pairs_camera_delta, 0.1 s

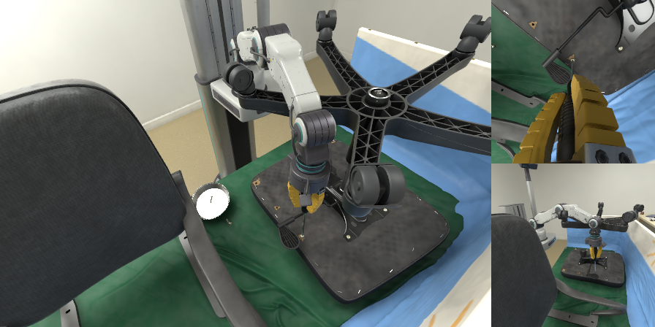R 159 108 637, 10 72 69, 99 -7 -8, 16. Camera 1549, -9 -67 -74

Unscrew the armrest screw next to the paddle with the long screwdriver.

position x=+0 y=+0 z=-2 rotation rx=+0.3 ry=+2.4 rz=+1.9 grip=-12
